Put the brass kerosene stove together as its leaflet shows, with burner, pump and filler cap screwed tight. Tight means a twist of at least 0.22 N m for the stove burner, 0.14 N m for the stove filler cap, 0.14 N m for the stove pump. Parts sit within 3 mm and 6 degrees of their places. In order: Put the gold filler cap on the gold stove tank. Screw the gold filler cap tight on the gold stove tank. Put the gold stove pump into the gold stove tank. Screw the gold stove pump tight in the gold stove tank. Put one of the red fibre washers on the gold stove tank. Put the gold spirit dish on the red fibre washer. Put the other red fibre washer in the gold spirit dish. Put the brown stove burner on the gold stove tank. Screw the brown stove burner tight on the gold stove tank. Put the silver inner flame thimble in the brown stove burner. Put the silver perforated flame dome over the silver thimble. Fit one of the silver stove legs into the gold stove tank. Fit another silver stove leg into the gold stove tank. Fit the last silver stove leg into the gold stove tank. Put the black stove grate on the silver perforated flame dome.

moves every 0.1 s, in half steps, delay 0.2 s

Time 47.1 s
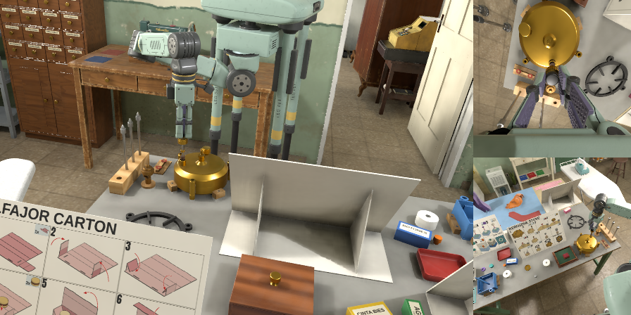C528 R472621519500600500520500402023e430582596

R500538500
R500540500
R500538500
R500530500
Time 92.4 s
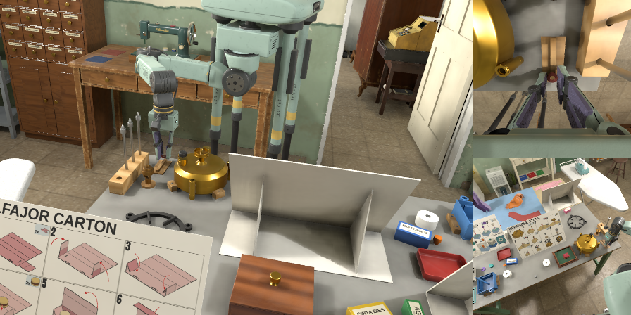C528 R453652548500600499402500520018e426600633

R564430450
R570436444
R576444441
R578452439e511462404
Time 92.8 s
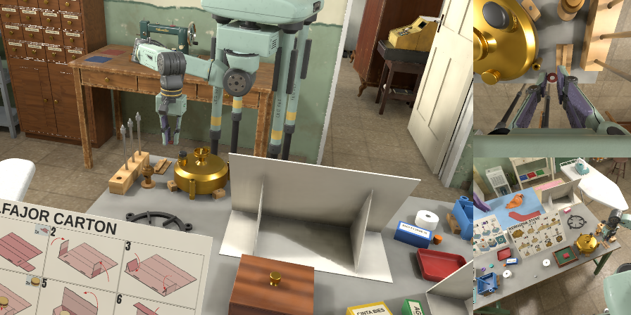C528 R463637540500600500402500520018e426589619

R576468441
R572484444
R554498460
R534506474
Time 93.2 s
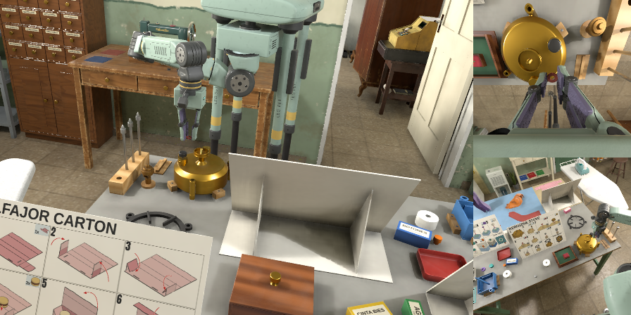C528 R479628528500600500402500520018e429582599

R516506488
hold
hold
hold
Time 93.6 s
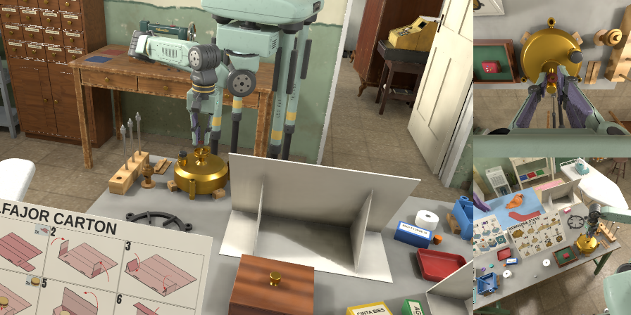C528 R486629523500600500402500520018e431581594

R500510500
R502520500
R502524500
R500522500
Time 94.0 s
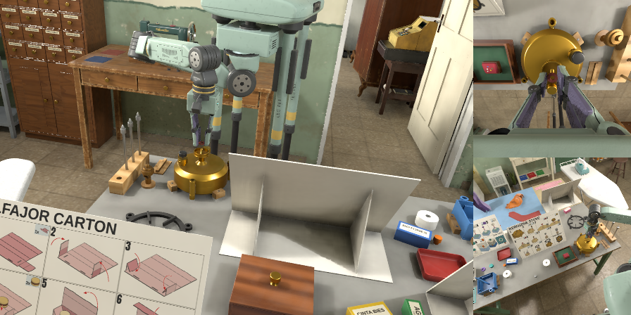C528 R486630524500600500402500520018e430581594

R498518500
R500514500
R500508500
hold
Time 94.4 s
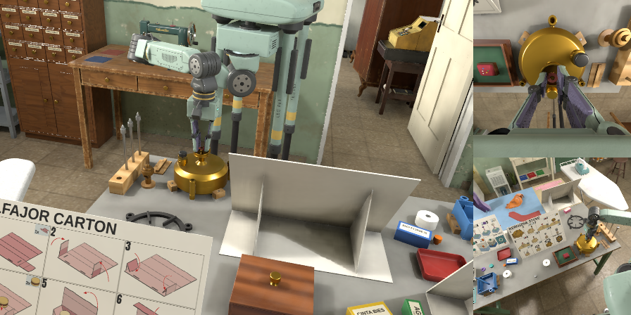C528 R486634524500600500402500520018e430583594

hold
R500500500500500500511
hold
hold
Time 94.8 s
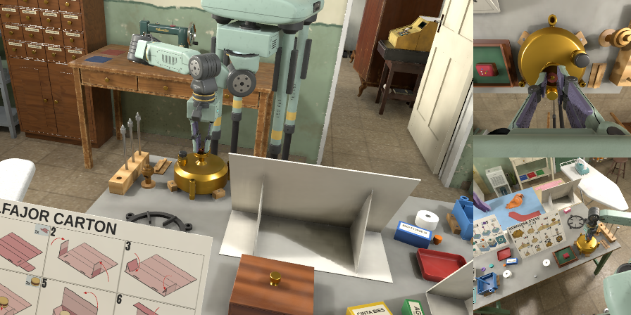C528 R486635524500600500402500520019e430583594

hold
R500498500
R498488500500498500500
R492474498500492500525
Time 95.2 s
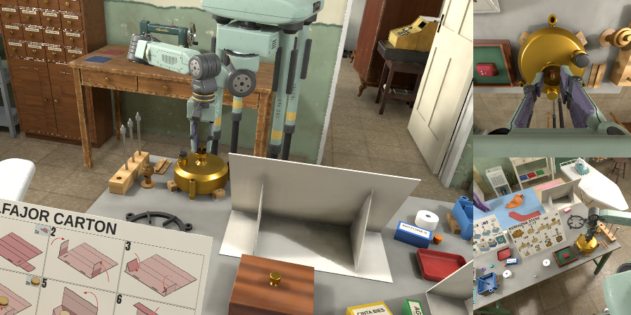C528 R486635524500600500402500520029e430583594

R470468494500472500500
R446468488500448500500
R430474486500430500500e494506520
R422480485500422500500e494502524
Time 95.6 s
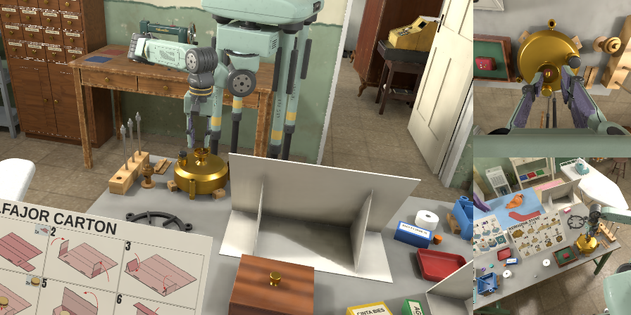C528 R480629522500600500400500500040e429584595

R418488485500418500500e498490524
R422500485500418500500e498498518
R420518485500418502500e494516510
R422536483500422502500e494514512
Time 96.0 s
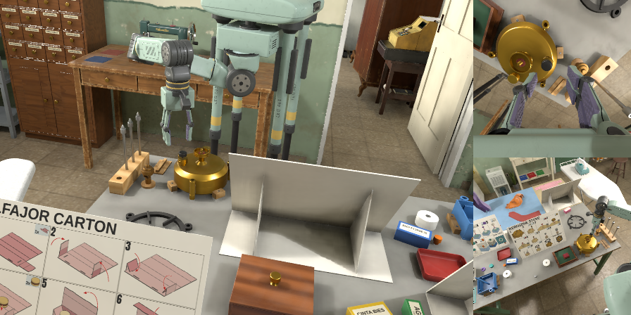C528 R464626519501600500416501446054e428583600

R426554484500432502500e492520512
R440558488498446502500e492528508
R458548492498462500500
R474534494500478500500
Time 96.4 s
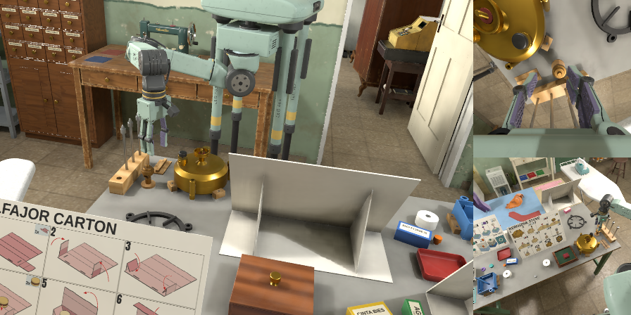C528 R449636516500600500450501413054e427588602

R488516496500490502500
hold
R500500500
hold
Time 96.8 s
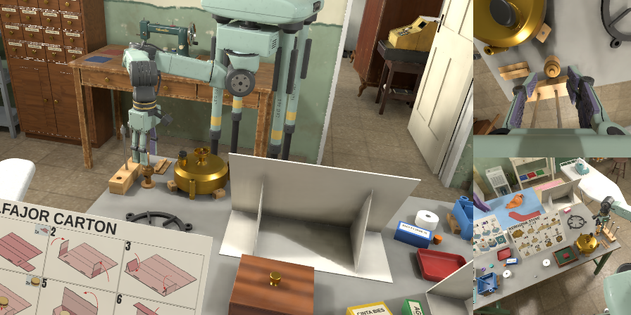C528 R446640515500600500459500409054e426591602

R500502500
R500510500
R500522500
R500534502
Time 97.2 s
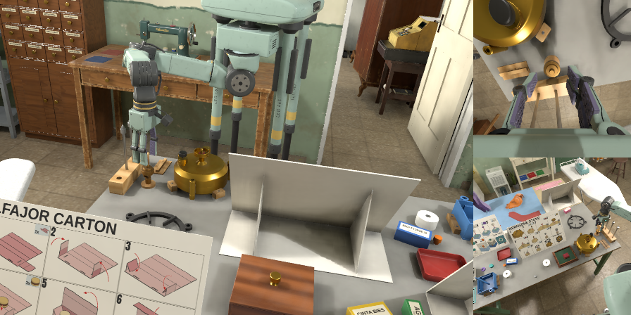C528 R446641515500600500459500409054e426592602

R500540500
R502542500
R502536500
R500524500
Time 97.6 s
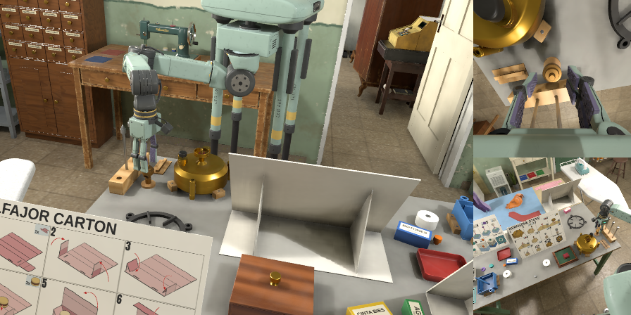C528 R446648515500600500459500409054e425595602

R500514500
hold
hold
hold
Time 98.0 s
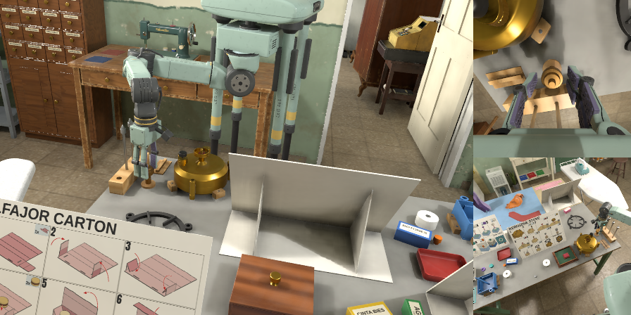C528 R446652515500600500459500409054e425597603

R500500500500500500472
hold
hold
hold
hold
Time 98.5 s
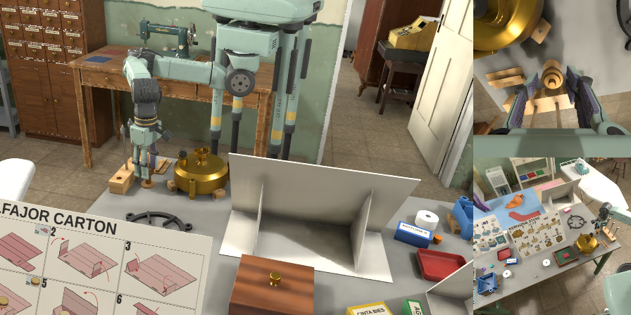C528 R446652515500600500459500409044e425597603

hold
hold
hold
hold
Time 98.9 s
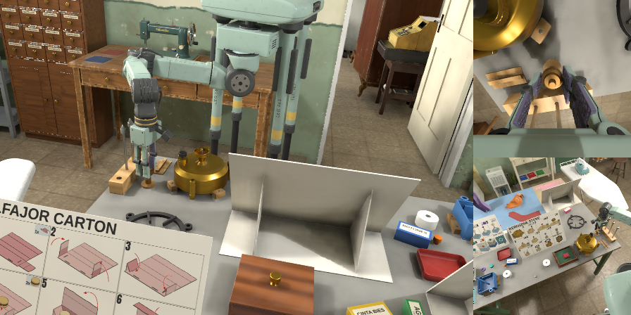C528 R446652515500600500459500409037e425597603

hold
R500484500
R502466504500496500500
R518444520500472500500
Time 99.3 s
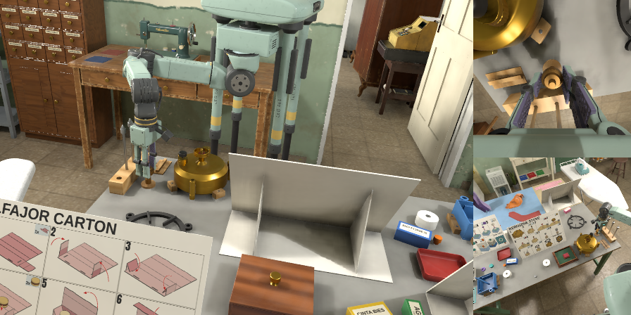C528 R446651515500600500459500409036e425597603

R536432538500442500500
R548424546500422500500e504464528
R554426546500412500500e508452526
R556432538502410500500e508460514
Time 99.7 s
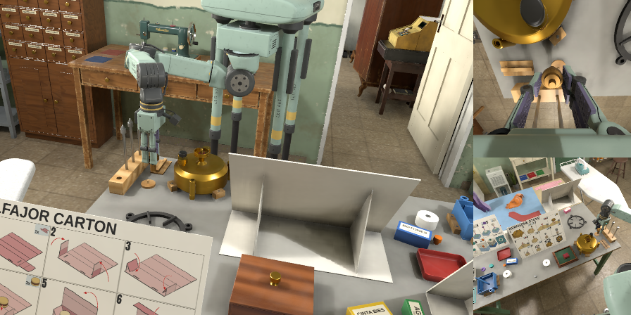C528 R452638521500600499493499400036e425591607

R558436528502408500500e510458504
R558442518502408498500e512460494
R560446512502408498500e510472482
R564454506502408498500
